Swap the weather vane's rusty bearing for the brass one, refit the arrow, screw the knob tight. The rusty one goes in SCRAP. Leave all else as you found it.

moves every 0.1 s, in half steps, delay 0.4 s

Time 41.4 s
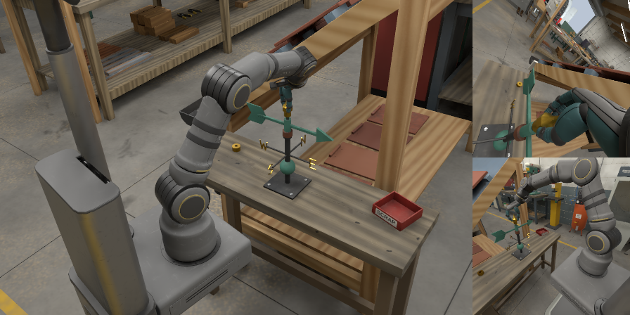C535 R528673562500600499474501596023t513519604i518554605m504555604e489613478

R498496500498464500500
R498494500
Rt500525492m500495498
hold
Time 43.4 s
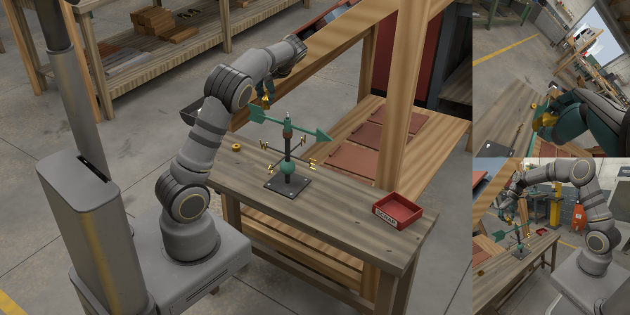C535 R511668565500600500448500586023t512521604i518556606m503557605e486611478

R447530507500570500500
R451536507502570500500
R458546505502570500500
R462556506502570502500
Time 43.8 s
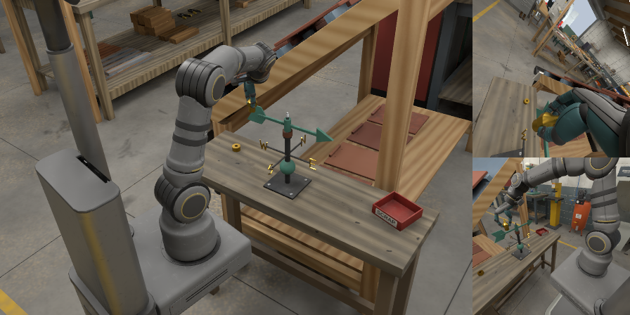C535 R500670567500600500487500599023t512521604i518556606m503557605e473604473

R470570506502572502500
R480582505502572500500
R490596503502572498500
R498608502502572498500
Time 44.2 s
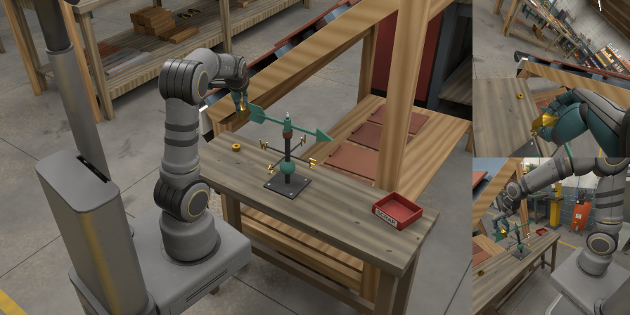C535 R493675568501600499523501597023t512521604i518556606m503557605e465602472

R502618502502572498500
R502624500502572500500
R502628500502564500500
R502628498502554500500
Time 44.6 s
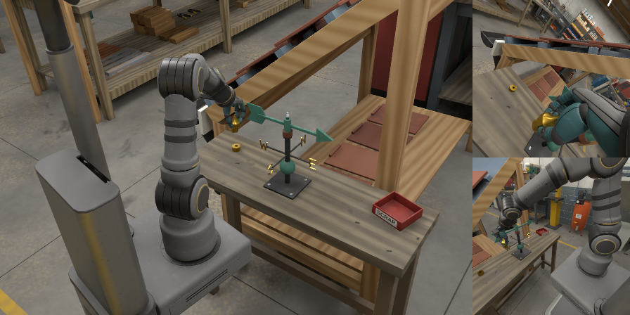C535 R487690568500600499564501577023t512521604i518556606m503557605e463604479

R502618498500540498500
R502602498500526500500
R502580498
R502558498
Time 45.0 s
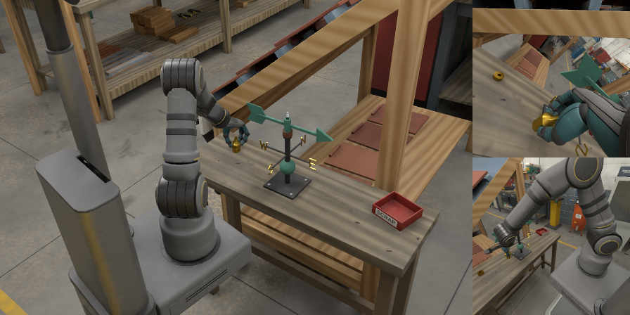C535 R487711569499600500589501545023t512521604i518556606m503557605e462612495

R502534498
hold
R500504500
hold
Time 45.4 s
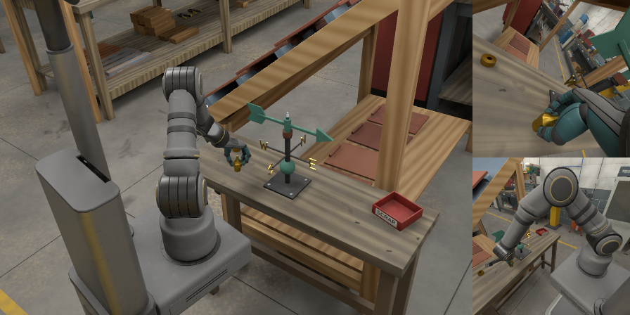C535 R487729569500600500596500528023t512521604i518556606m503557605e460623507

hold
R502498498
hold
hold
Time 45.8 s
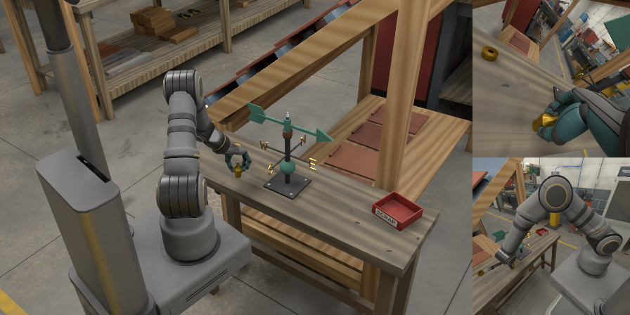C535 R487734569500600500596500528023t512521604i518556606m503557605e459626509

R500508500498500496500
R498520504494500494500
R496528506493500492500
R496532506493500492500
R496528504493500492500
R496524504494500494500t502518495i499489497m501494499
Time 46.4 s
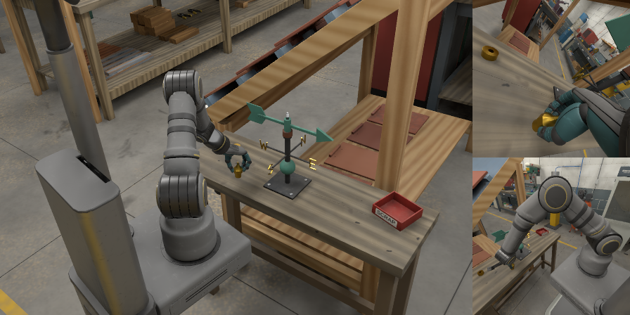C535 R487735569501600499596499528023t512521604i518556606m503557605e459626510

R498516502496500496500t500506499i500496499m500498500
R500508500t500499500i500501500m500501500
Rt500499500i500501500
Rt500498500i500501500m500502500
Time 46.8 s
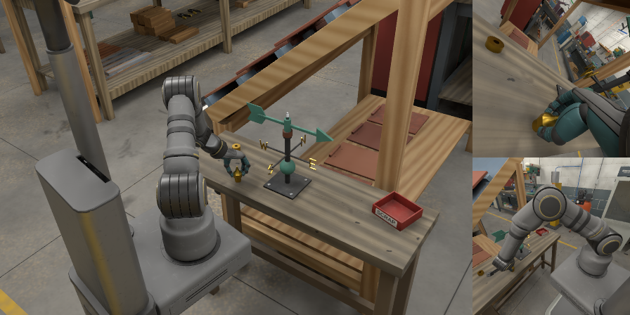C535 R486740570506600495596496528023t512521604i518556606m503557605e458631513

Rt500498500i500502500m500502500
Rt500495500i500506500m500506500
Rt500491500i500510500m500510500
Rt501492500m500507500
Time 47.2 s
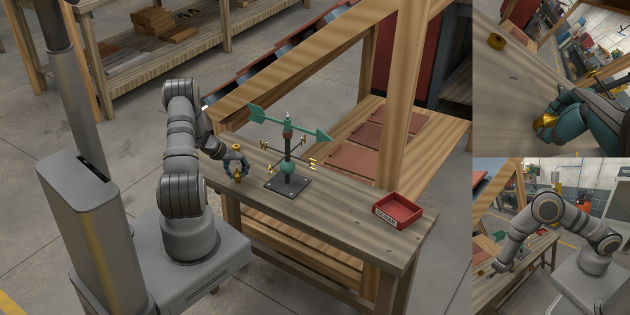C535 R486741570507600494596495528027t512519604i518558606m503559605e457634515

Rt501495500
hold
hold
hold
